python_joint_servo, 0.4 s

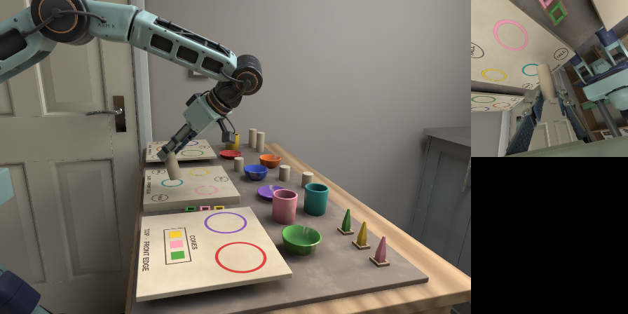R joints -5 53 -2 58 26 108 33, 500 146 143, -62 36 -69, -50 -86 0, 30. Torso joints 328. Base. Camera 582 -620 366, 10 95 -30, 99 -10 2
arm.servo_j([-0.088, 0.923, -0.038, 1.021, 0.458, 1.886, 0.569])
arm.gripper.move(0.030)
torso.move(0.328)
base.move(0.000, 0.000, 0.000)

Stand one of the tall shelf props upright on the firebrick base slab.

arm.servo_j([0.136, 1.045, 0.147, 0.995, 0.458, 2.009, 0.619])
arm.gripper.move(0.000)
